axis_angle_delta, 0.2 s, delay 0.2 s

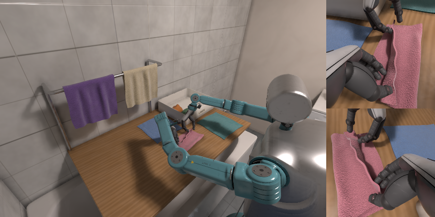R 609 -78 46, -52 3 -85, 62 70 -35, 26, tips 15 27 124, 21 67 126, 4 67 125. L 593 86 46, -52 -2 -85, -61 71 35, 26, tips 15 -26 124, 21 -67 125, 4 -66 125. Base. Camera 99 693 762, 61 -60 -51, -71 -71 -1

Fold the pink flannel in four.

right position: 0.1 0.0 0.1; rotation: 0.09 -1.00 -0.01 0.7; gripper: 3.1; thumb: 0.0 -0.2 0.0; index: 0.0 0.2 -0.1; middle: 0.0 0.2 0.0
left position: 0.1 0.0 0.2; rotation: 0.02 -1.00 -0.05 0.7; gripper: 3.0; thumb: 0.0 0.3 0.0; index: 0.0 -0.2 0.0; middle: 0.0 -0.4 0.0
base: 0.0 0.0 0.0
